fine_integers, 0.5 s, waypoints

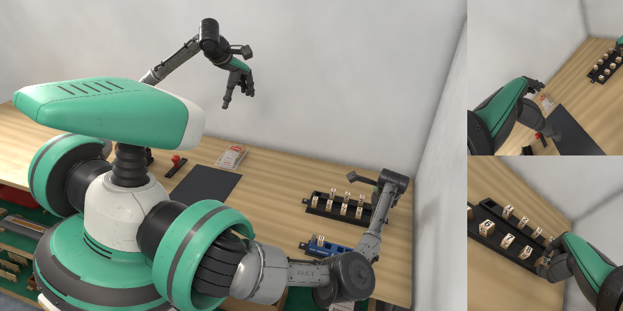R 704 -317 46, 1 0 -100, 96 28 1, 12, tips 15 27 125, 16 65 126, 7 43 74, -10 40 66, -22 39 60. L 523 80 373, 0 0 -100, -100 0 0, 96, tips 15 12 123, 21 -106 124, 4 -106 125, -13 -107 122, -28 -104 102. Base. Camera -299 -538 807, 68 52 -52, 62 -79 2
70437,-31736,4612,18749,25108,126,1187,1531,2734,12455,1557,6527,12581,661,4316,7368,-981,3990,6592,-2166,3946,5979,52320,7977,37336,-22166,22186,8,9600,1509,1201,12308,2105,-10568,12422,400,-10623,12529,-1251,-10688,12155,-2812,-10440,10220,0,0,0

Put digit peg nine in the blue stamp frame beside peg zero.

70460,-31727,4954,18752,25110,127,0,1529,3584,12289,1641,5467,12338,659,4325,7274,-983,4036,6490,-2109,3946,5884,52310,7984,37346,-22165,22185,5,9600,1509,1201,12308,2105,-10569,12422,400,-10623,12529,-1251,-10688,12155,-2812,-10440,10220,21,-21,-4
